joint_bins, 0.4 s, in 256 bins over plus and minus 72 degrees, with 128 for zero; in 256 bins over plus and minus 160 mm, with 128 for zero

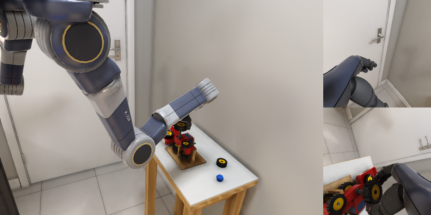R joints 5 27 -2 77 43 -92 -107, 529 -105 149, 39 8 -92, -21 98 0, 52, tips 15 12 125, 24 80 126, 6 79 126, -11 42 56, -22 42 51. L joints 100 40 -21 132 68 -109 49, 307 420 435, 55 -35 -76, -58 -81 -5, 96, tips 15 12 123, 21 -106 124, 4 -106 125, -13 -107 122, -28 -104 102. Torso joints 607. Base. Camera -68 -589 579, 64 64 -42, 73 -68 5

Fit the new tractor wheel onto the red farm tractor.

128 128 128 127 128 129 126 100 128 128 128 128 128 128 128 128 128 128 128 128 128 128 128 128 128 128 128 128 128 128 255 128 128 128 128 128 128 128 128 128 128 128 128 128 128 128 128 128 128 128
